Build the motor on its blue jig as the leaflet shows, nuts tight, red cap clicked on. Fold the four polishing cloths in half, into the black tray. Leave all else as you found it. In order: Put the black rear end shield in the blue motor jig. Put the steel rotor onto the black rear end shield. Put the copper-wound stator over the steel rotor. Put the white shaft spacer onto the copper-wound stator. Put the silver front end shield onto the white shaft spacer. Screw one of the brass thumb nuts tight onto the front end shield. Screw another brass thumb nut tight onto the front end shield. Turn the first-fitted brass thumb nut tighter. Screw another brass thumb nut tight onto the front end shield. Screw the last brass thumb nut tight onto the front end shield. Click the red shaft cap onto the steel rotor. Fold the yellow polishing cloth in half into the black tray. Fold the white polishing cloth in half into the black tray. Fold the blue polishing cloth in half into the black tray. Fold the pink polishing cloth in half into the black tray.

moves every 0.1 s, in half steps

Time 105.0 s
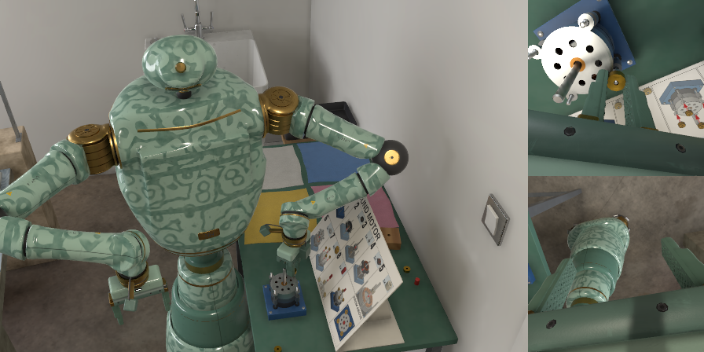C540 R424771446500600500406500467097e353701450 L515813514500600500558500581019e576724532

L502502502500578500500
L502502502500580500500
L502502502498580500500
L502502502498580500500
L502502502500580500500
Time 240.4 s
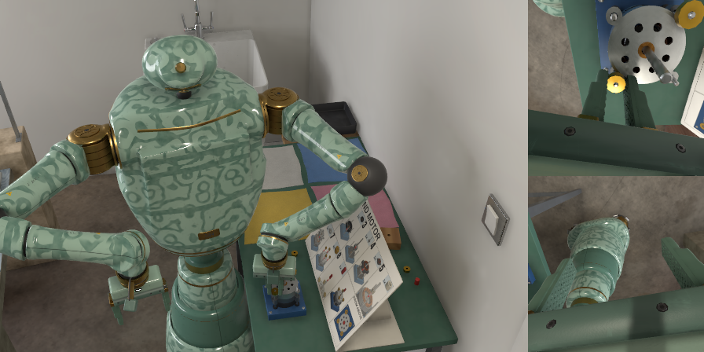C540 R424771446500600500406500467097e353700450 L501814496501600501598500482019e555712499

L500498502500580500500
L500498502500580500500
L500498502500580502500
L500500502500580502500
L500500502500580502500
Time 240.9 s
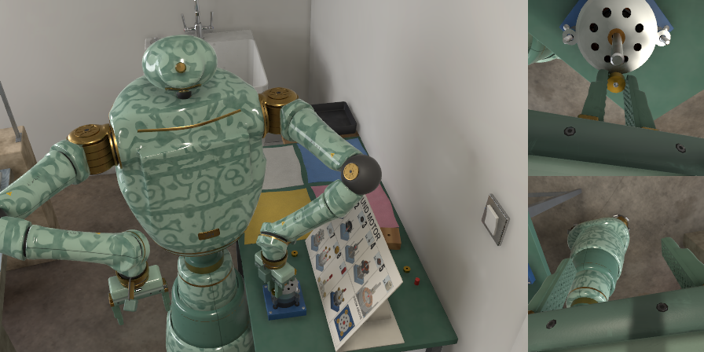C540 R424771446500600500406500467097e353700450 L501814496501600500560500420019e551707495

L500498502500580500500
L500498500500580500500
L500498500500558500500
hold
L500498502500504500497
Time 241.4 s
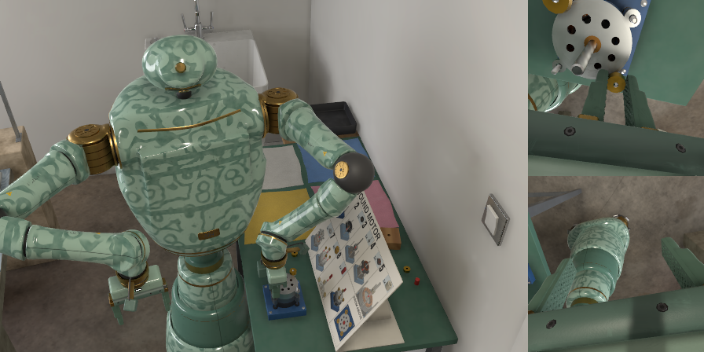C540 R424771446500600500406500467097e353701450 L501814496501600500516500401019e546703492

L500498502500500500497
L500498502500500500497
L500498502500500500497
L500498502500500500497
L500498502500500500497
L500498502500500500497
L500498502500500500497
L500500502500500500511
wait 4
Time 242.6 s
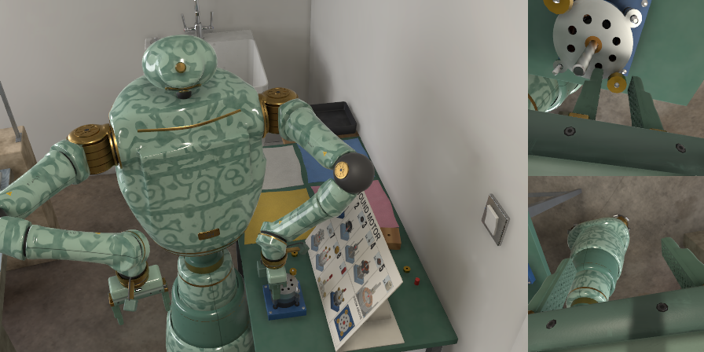C540 R424771446500600500406500467097e353700450 L501814496501600500516500401030e546703492

L500498500500486500500
L500498500500440500500
L500500500500398498500
L500500500500382498500
L500500502500380498500
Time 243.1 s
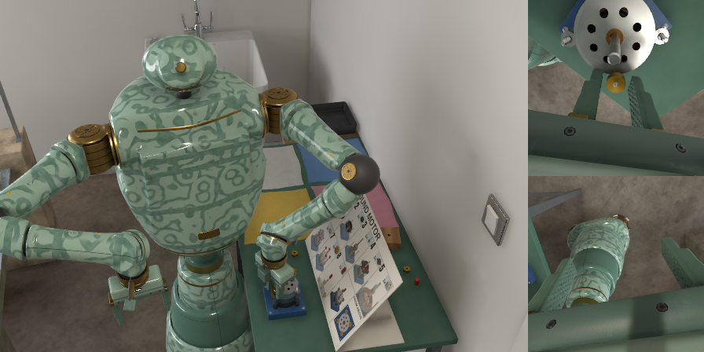C540 R424771446500600500406500467097e353701450 L501814496501600501571500430030e550707495

L502498502500380498500
L500500502500380498500
L498500500500380500500
L500500500500380500500
L500498500500380498500
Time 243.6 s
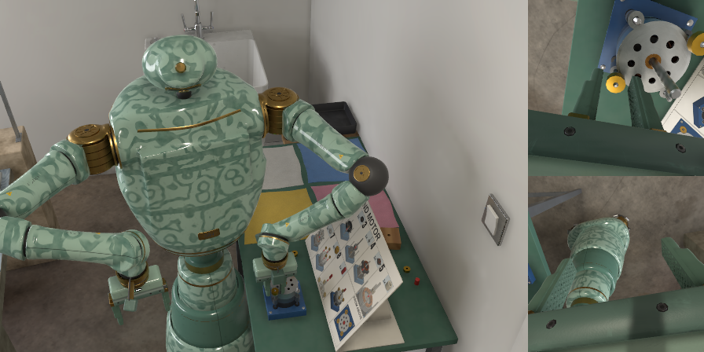C540 R424771446500600500406500467097e353701450 L501814496500600502594500533030e557713501

L500498500500380498500
L498500500500378498500
L498500500500380498500
L500500500500380500500
L500500500500394500500
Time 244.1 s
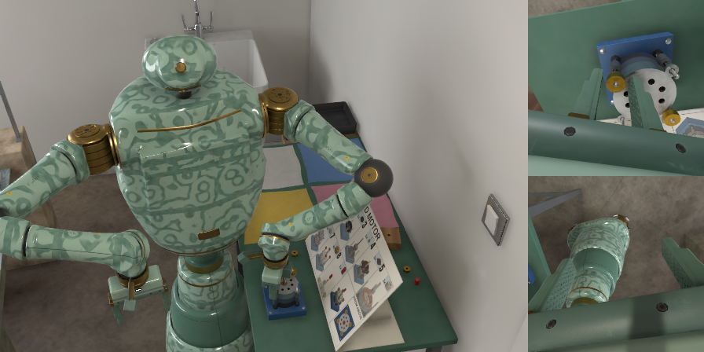C540 R424771446500600500406500467097e353701450 L501814496499600501511499599030e561719506

L500500500500440500500
L498500502500482500500
L498498502500498500500
hold
L500500500
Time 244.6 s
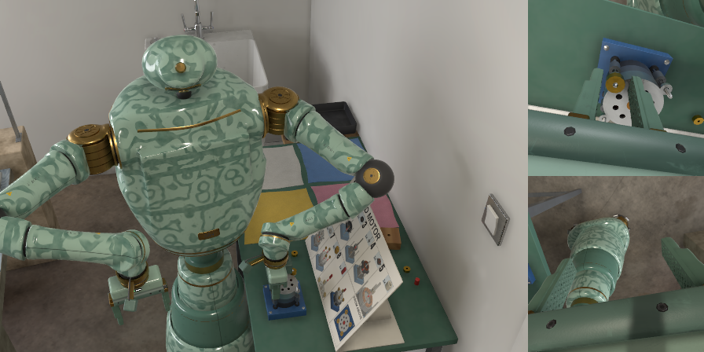C540 R424771446500600500406500467097e353700450 L501814496499600500484500599030e562721508

hold
hold
L500498500500500500497
L500498500500500500497
L500500500500500500497
hold
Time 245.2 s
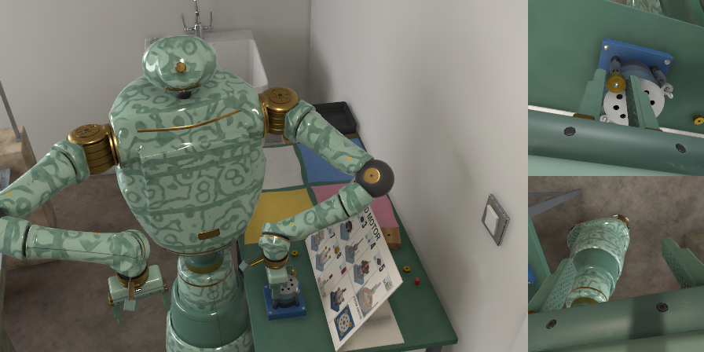C540 R424771446500600500406500467097e353700450 L501814496499600500484500599024e562721508

L500500502500500500497
hold
L500498500500500500497
L500498500
L500498500500500500497
hold
L500498500500500500497
L500498500500500500497
L500498500500500500497
L500498500500500500497
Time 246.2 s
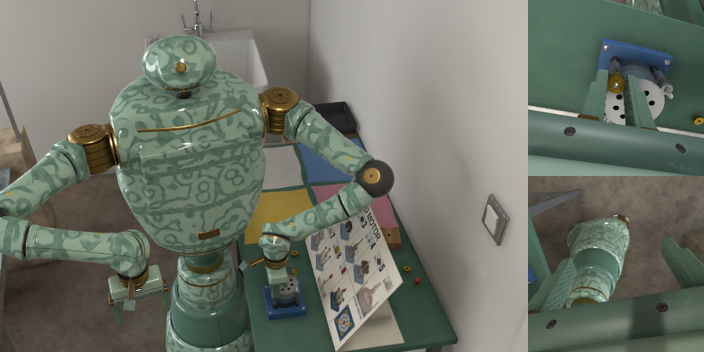C540 R424771446500600500406500467097e353700450 L501814496499600500484499599019e562721508

L500498500500500500497
L500498500500500500497
L500498500500500500497
L500498500500500500497
L500498500500500500497
L500498500500510500497
L500498500500540500497
L500498502500568500497
L500498502500578500500
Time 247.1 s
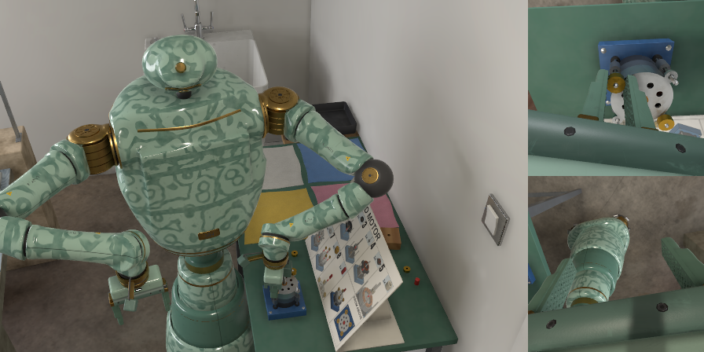C540 R424771446500600500406500467097e353700450 L501814496499600501518499598019e561719506

L500498500498578500500
L500498500498580502500
L500498500500582502500
L502498500500580500500
L502498500498580500500
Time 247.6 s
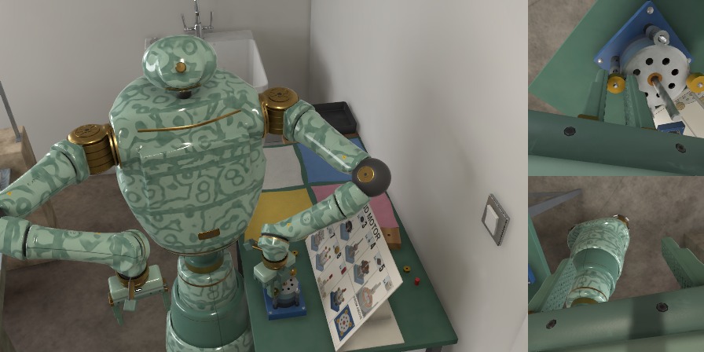C540 R424771446500600500406500467097e353701450 L501814496500600502580499560019e558716503

L502498500498580500500
L502498502500580502500
L500498502500580502500
L500498502500580500500
L500498502498582500500
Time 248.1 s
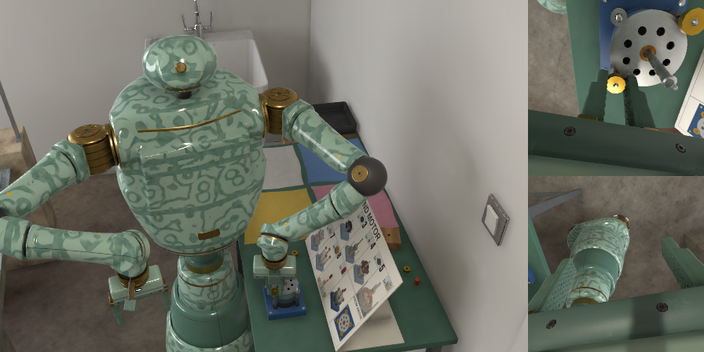C540 R424771446500600500406500467097e353700450 L501814496501600501599499490019e555712499

L502500502500580502500
L502500500500574502500
L500498500500554500500
L500498502500536500500
L500498500500528500500
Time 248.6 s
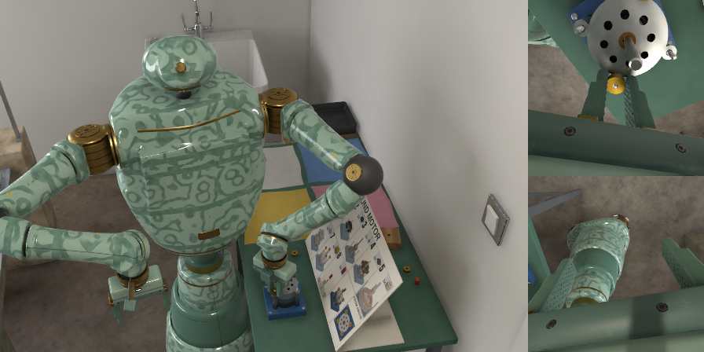C540 R424771446500600500406500467097e353701450 L501814496501600501581500441019e552708496

L500500500500498500500
hold
L500500502500494500500
hold
hold
L500500502500500500511
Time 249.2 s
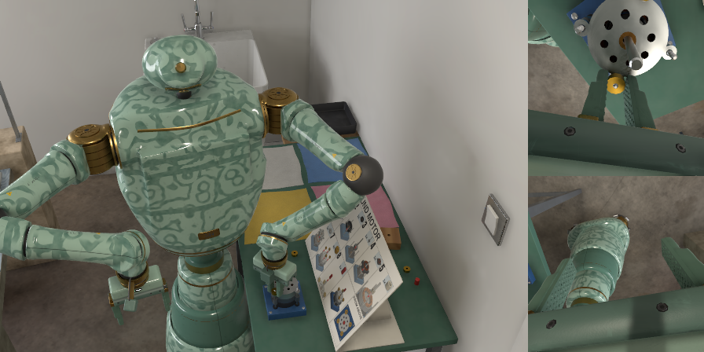C540 R424771446500600500406500467097e353700450 L501814496501600501583499444019e552708496

hold
hold
L500498500
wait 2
L500500500500498500500
L500500500500466500500
L500500500500422500500
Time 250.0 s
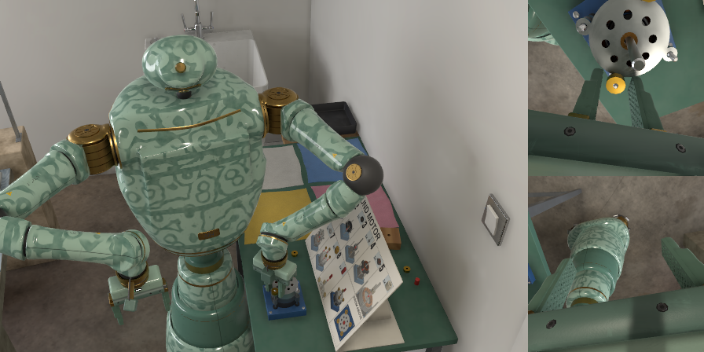C540 R424771446500600500406500467097e353700450 L501814496501600501588499452030e553709497

L500500500500396498500
L500500500500390498500
L498498500500388498500
L500498502500420500500
L500500502500464500500
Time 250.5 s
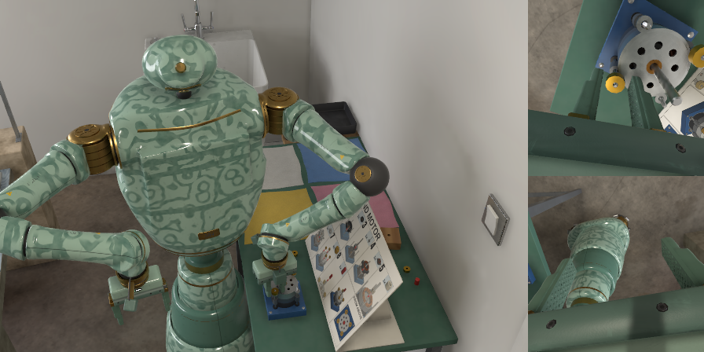C540 R424771446500600500406500467097e353701450 L501814496500600502591499541030e557714502

hold
L500500500
hold
hold
L500500500500502500497
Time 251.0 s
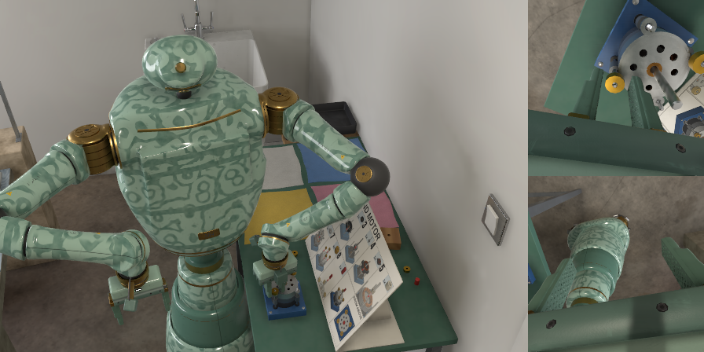C540 R424771446500600500406500467097e353700450 L501814496500600502590499544029e557714502

L500498500500500500497
L500498500500500500497
hold
L500500502500500500497
hold
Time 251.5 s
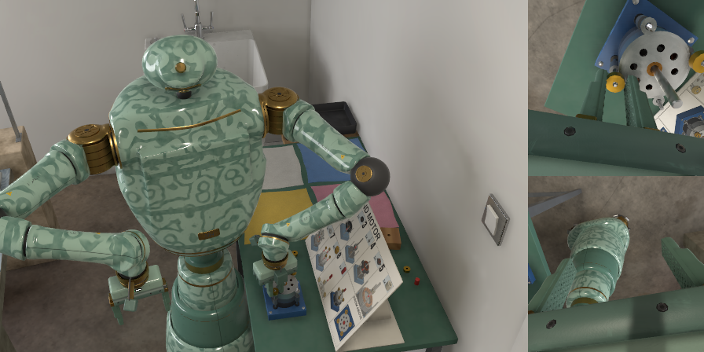C540 R424771446500600500406500467097e353700450 L501814496500600502590499544021e557714502

L500500502500500500497
hold
L502500500500500500497
hold
L502500500500500500497
L500500500500500500497
L500500500500500500497
L500500500500500500497
L500500500500500500497
L500500502500500500497
L500500502500500500497
L500500502500500500497
L500500500500500500497
L500500500500500500497
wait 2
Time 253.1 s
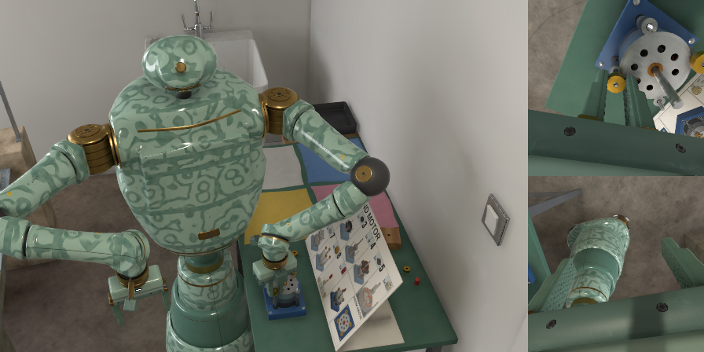C540 R424771446500600500406500467097e353700450 L501814496500600502590499544019e557714502

L500500500500504500497
L500500502500512500497
L500500502500518500500
L500500502500522500500
L500500500500522500500
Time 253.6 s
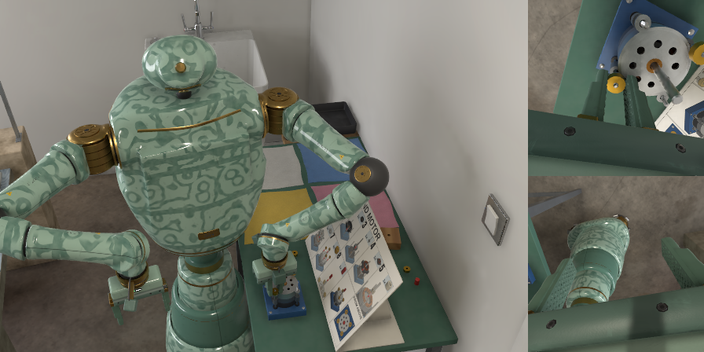C540 R424771446500600500406500467097e353700450 L501814496500600502595499531020e557713501

L502500500500522500500
L500500500500522500500
L500500500500522500500
L500500500498522500500
L500500500498522500500
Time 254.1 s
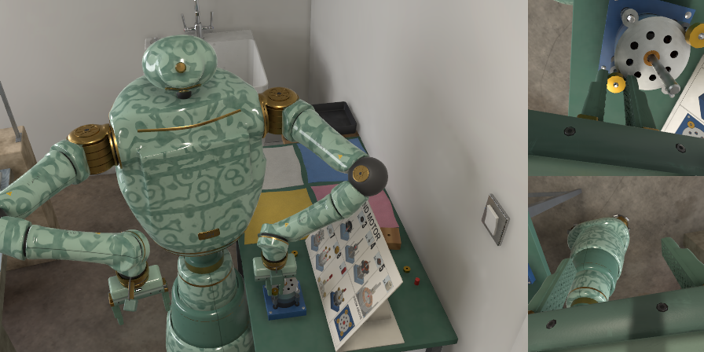C540 R424771446500600500406500467097e353700450 L501814496501600501599499511020e556712500

L500500502500522500500
L500498502500522500500
L502498502500522500500
L500500500500522500500
L500500500500522500500
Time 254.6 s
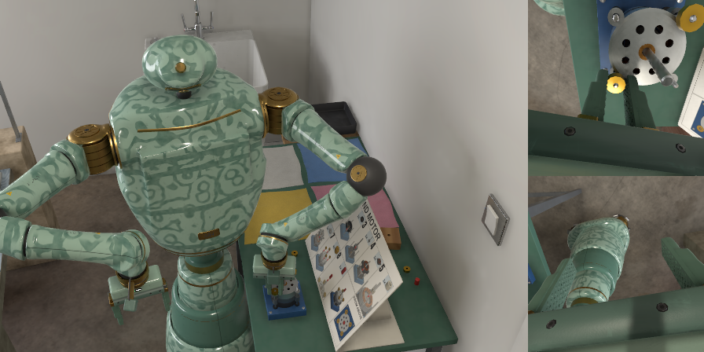C540 R424771446500600500406500467097e353700450 L501814496501600501600499491019e555711499

L500500500500522500500
L500498502500522500500
L502498502500522500500
L502498502500522500500
L500498500500522500500
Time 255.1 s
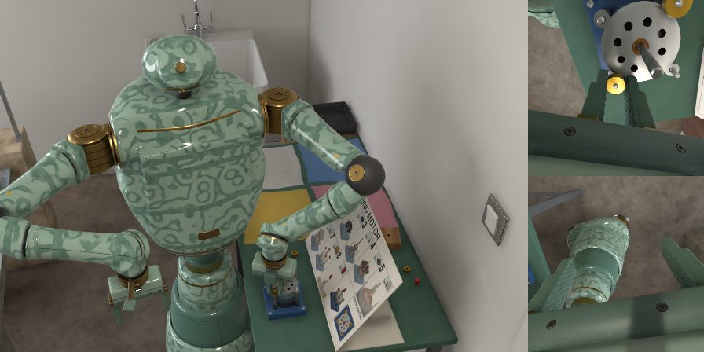C540 R424771446500600500406500467097e353701450 L501814496501600501596499471020e554710498

L500498500500522500500
L500500500500522500500
L500500500500522500500
L500500502500522500500
L500498502500520502500
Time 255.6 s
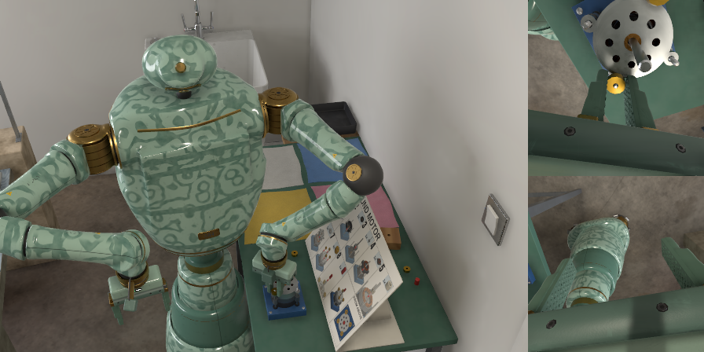C540 R424771446500600500406500467097e353700450 L501814496502600501588499452019e552709496

hold
hold
L500498500500500500511e479480484
Le479480484
hold
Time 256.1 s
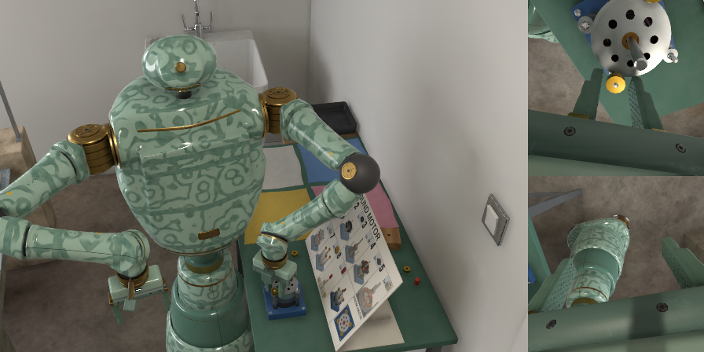C540 R424771446500600500406500467097e353700450 L501814496501600501586500449030e550706495

hold
hold
L500500502500500500497
L500500502500500500497
L500500500500500500497
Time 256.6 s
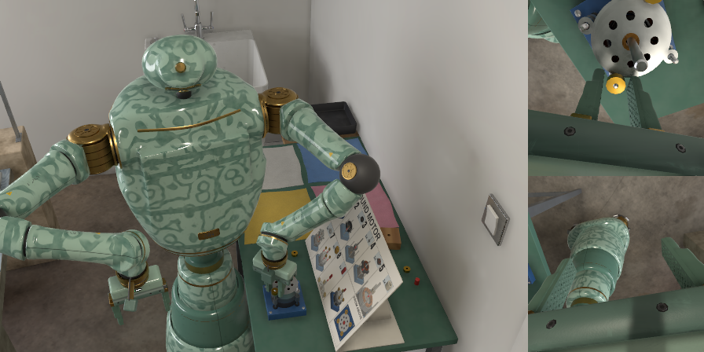C540 R424771446500600500406500467097e353700450 L501814496501600501586500450024e550706495

hold
L500500500500500500497
hold
L500498502500500500497
hold
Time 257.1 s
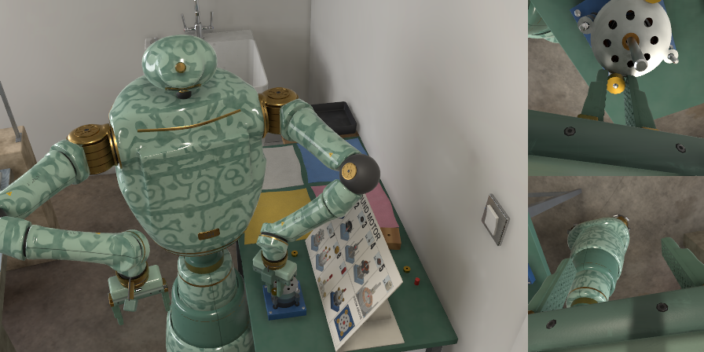C540 R424771446500600500406500467097e353700450 L501814496501600501586500450019e550706495

L500498502500500500497
hold
L500498500500500500497
L500498500500500500497
L500498500500500500497
L500498502500500500497
L500498502500500500497
L500498502500500500497
L500498502500500500497
L500498502500500500497
L500498502500500500497
L500498502500508500497
L500498502500522500500
L500498500500530500500
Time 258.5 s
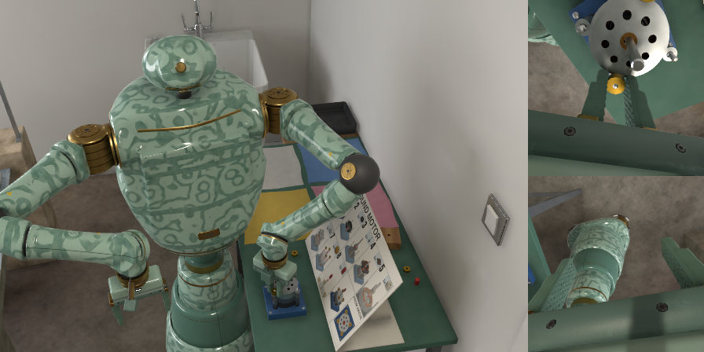C540 R424771446500600500406500467097e353700450 L501814496501600501582500443019e549705494

L500498500500532500500
L498498500500532500500
L500498500500532500500
L500498502500524502500
L500498502500516502500
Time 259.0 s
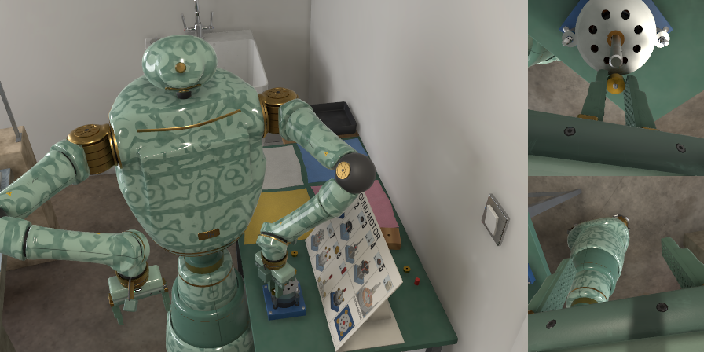C540 R424771446500600500406500467097e353700450 L501814496501600501564500423020e547703493

L500500502500512500500
L500500502500512500500
L500500502500514500500
L500498502502520500500
L500498502502528500500
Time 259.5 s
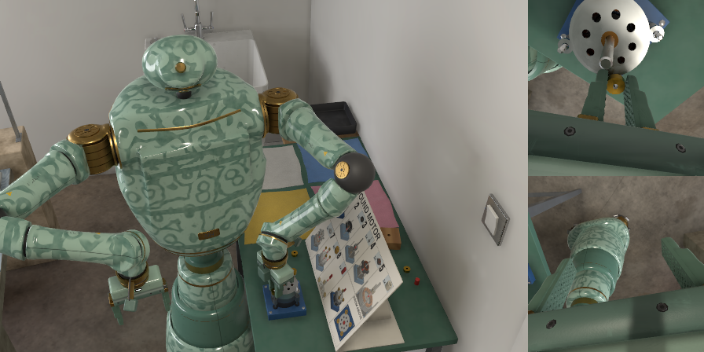C540 R424771446500600500406500467097e353700450 L501814496501600501553500415019e546703492

L498500500500530500500
L498500500500530502500
L498500502500532502500
L500498502500532502500
L502498502502530500500
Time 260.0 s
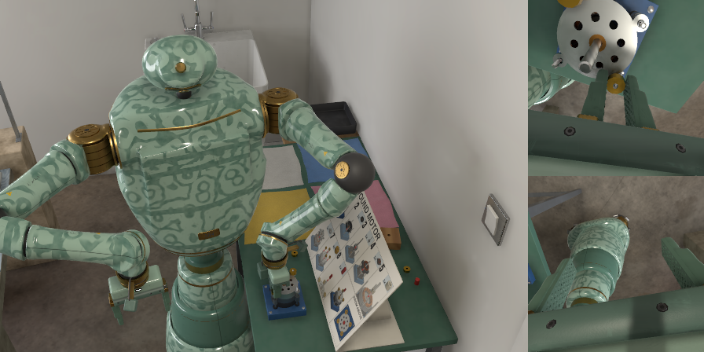C540 R424771446500600500406500467097e353700450 L501814496501600500527500404020e546703492

L500498500502522500500
L500498500
hold
hold
L500500500500500500511
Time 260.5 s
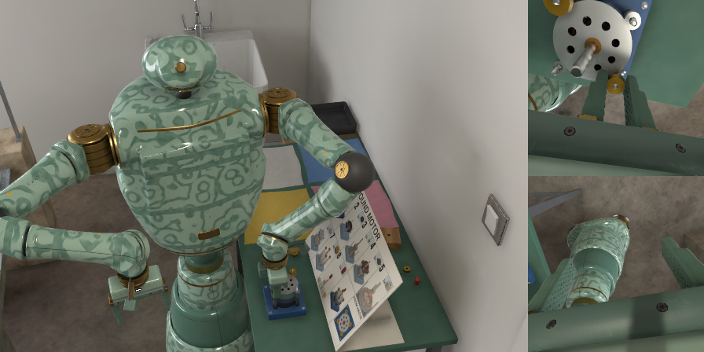C540 R424771446500600500406500467097e353700450 L501814496501600501517501401019e546703492

hold
hold
hold
hold
L500498502500486500500
L498498502500440498500
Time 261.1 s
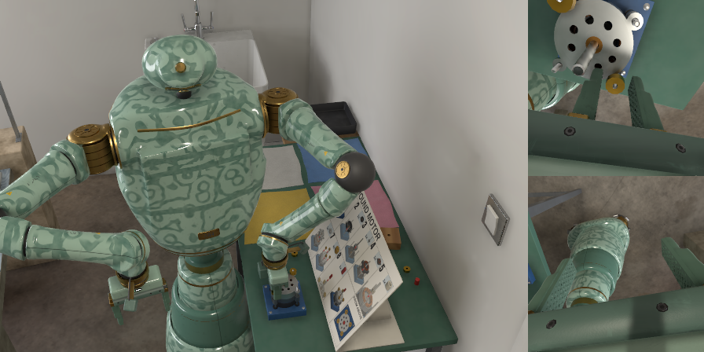C540 R424771446500600500406500467097e353700450 L501814496501600501527501404030e546703492

L498500500498400498500
L498500498498382498500
L498500500498380498500
L500500500498378498500
L500500500498378498500
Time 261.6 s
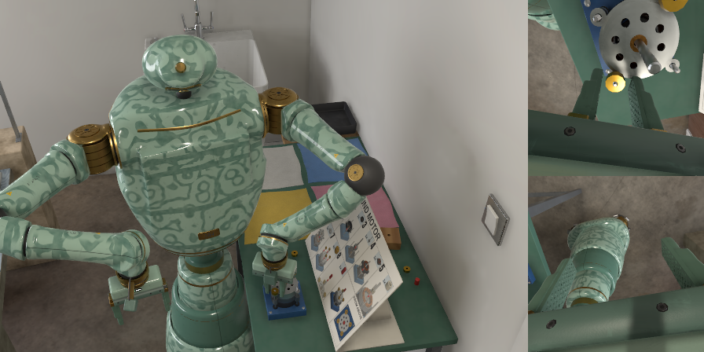C540 R424771446500600500406500467097e353700450 L501814495501600501598499479030e553709497

L500498500498380498500
L498498500498380498500
L498500502498382498500
L498500502500380498500
L500500500500380498500
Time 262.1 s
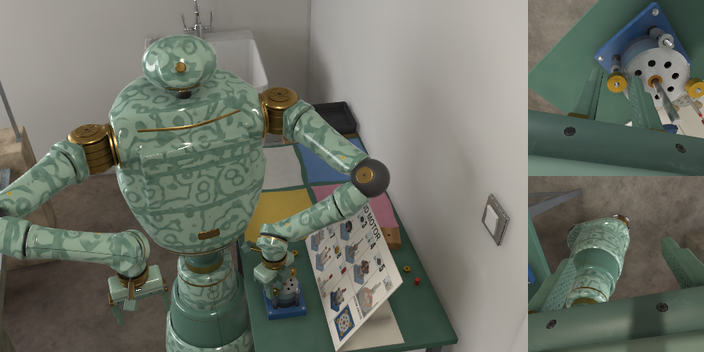C540 R424771446500600500406500467097e353700450 L501814495501600501561498579030e558716502

L500500498498380498500
L500500500498380498500
L497500504498394498500
L498498502500438500500
hold
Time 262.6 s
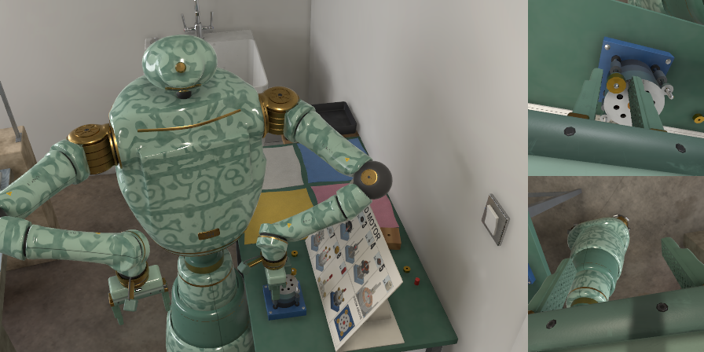C540 R424771446500600500406500467097e353700450 L501814495501600501483499598030e560720506

L500500500500498500500
hold
hold
L500498500500500500497
hold
L500500500500500500497
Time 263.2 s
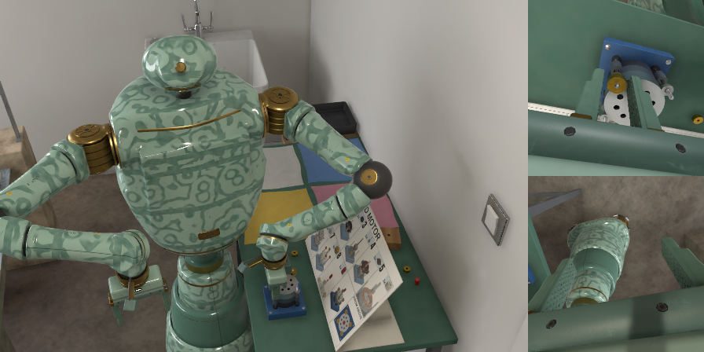C540 R424771446500600500406500467097e353700450 L501814495501600501482499598027e560720506

hold
L500500502500500500497
hold
L500498500500500500497
hold
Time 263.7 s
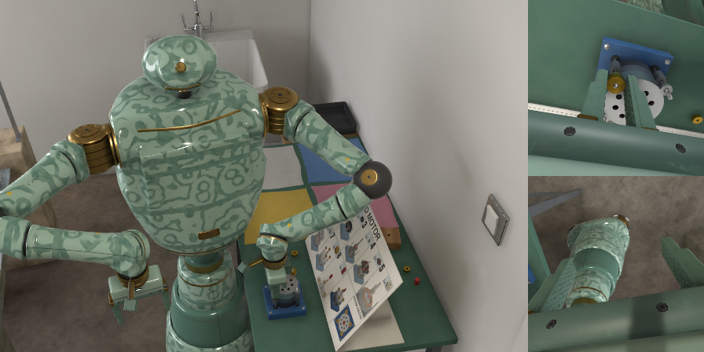C540 R424771446500600500406500467097e353700450 L501814496501600501483499598020e560720506

L500498498500500500497
hold
L500498500498500500497
L500498500498500500497
L500498500500500500497
L500498500500500500497
L500498500500500500497
L500498500500500500497
L500498500500500500497
L500498500500500500497
L500498500500500500497
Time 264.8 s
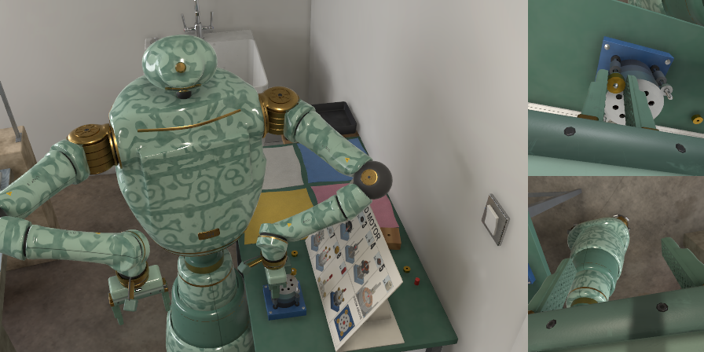C540 R424771446500600500406500467097e353700450 L501814496501600501482500598019e560720506

L500498500500510500497
L502498500500540500497
L502500500500568500500
L500500500500580502500
L500500502500580502500
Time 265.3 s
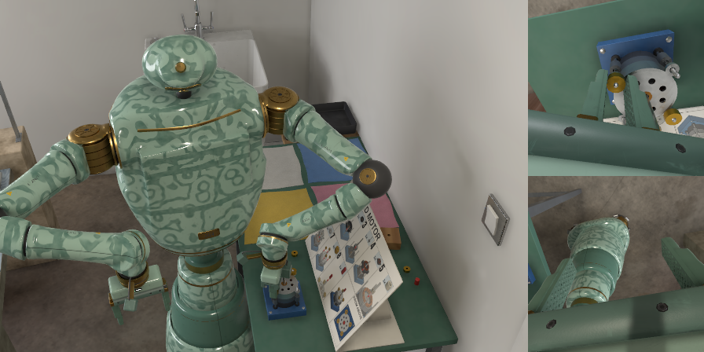C540 R424771446500600500406500467097e353700450 L501814496501600500531499595020e559719505

L500498502502580500500
L500498500502580500500
L500500500500580502500
L502500500500582502500
L500500500500582502500
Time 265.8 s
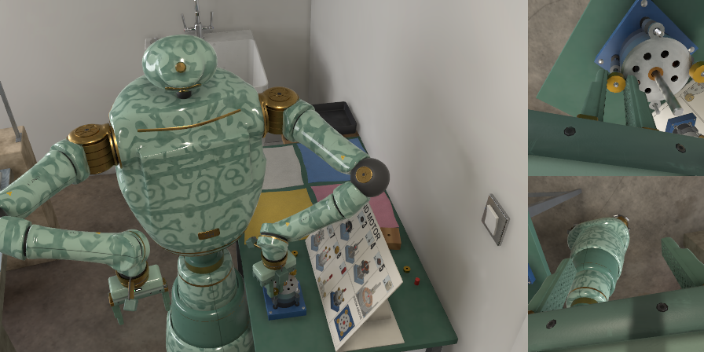C540 R424771446500600500406500467097e353700450 L501814496501600500588499548020e557715502

L502498500502580500500
L502498502502580500500
L502500502500580500500
L500500502500582502500
L500498500502580502500
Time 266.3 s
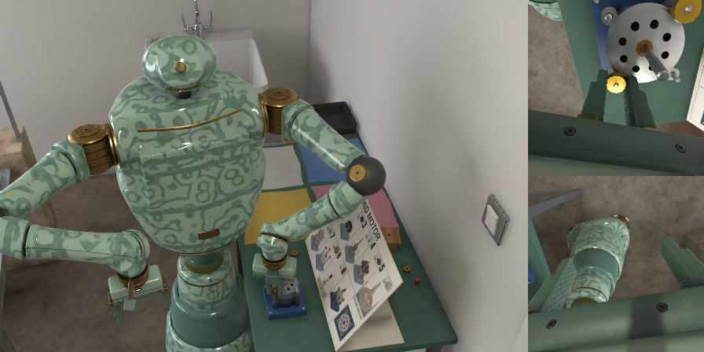C540 R424771446500600500406500467097e353700450 L501814496501600501597500476020e554711498

L500498500502580500500
L500498500500582500500
L500498500500580502500
L502498500500580502497
L500500500500580502500
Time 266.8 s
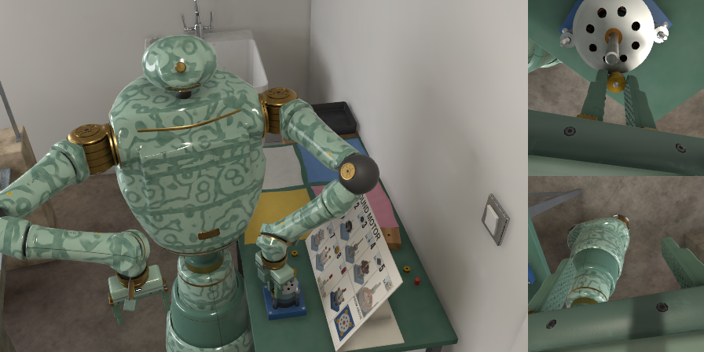C540 R424771446500600500406500467097e353700450 L501814496501600501555500416020e549706494

L500500500502580502500
L500498500502570500500
L500498500500540500500
L500498500500514500500
hold
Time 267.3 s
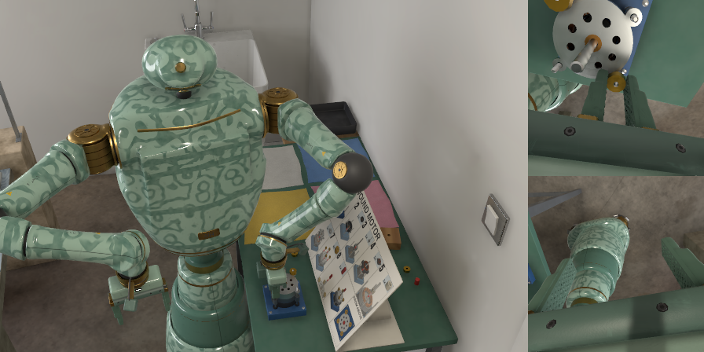C540 R424771446500600500406500467097e353700450 L501814496501600501517501401020e545703491

hold
L500500500500500500511
hold
hold
hold
hold
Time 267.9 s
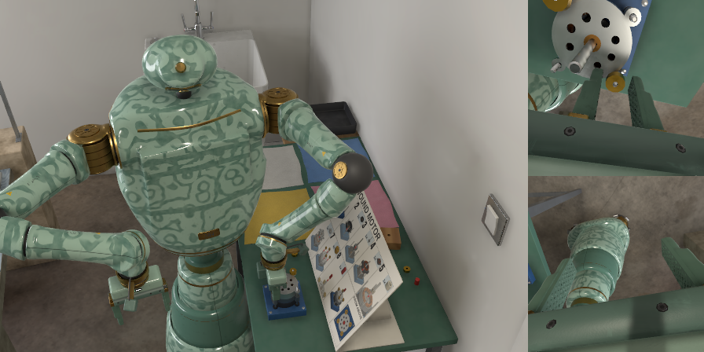C540 R424771446500600500406500467097e353700450 L501814495501600501517501401031e545703491

L500498502500486500500
L500498502500440498500
L500500502498398498500
L500500502498382498500
L500500502498380498500
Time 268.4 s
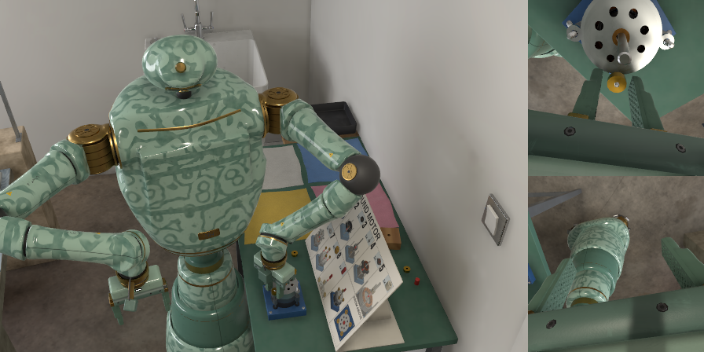C540 R424771446500600500406500467097e353700450 L501814496501600502579500438031e550707495

L500500500498378498500
L498500500498378498500
L498498500498380498500
L500498500498380498500
L502500500498380498500
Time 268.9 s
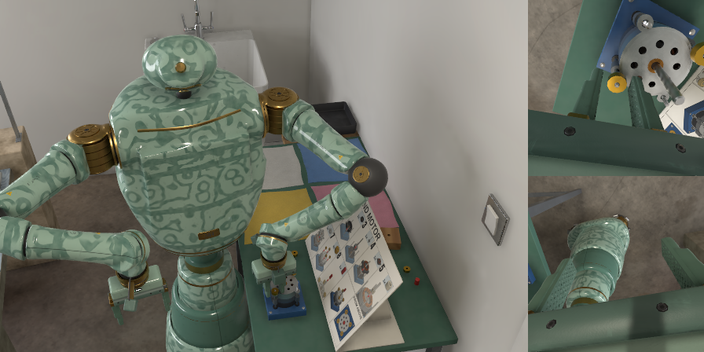C540 R424771446500600500406500467097e353700450 L501814496501600501589499545031e556713500

L500500500498380498500
L500500502500380498500
L498500502500378498500
L500500500498380498500
L500500500498396498500
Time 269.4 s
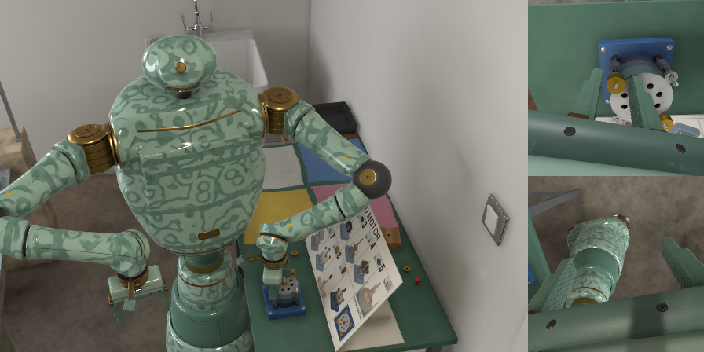C540 R424771446500600500406500467097e353700450 L501814496501600501500499600031e560719505

L500498500498438500500
hold
L498500500500498500500
hold
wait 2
L500498500500500500497
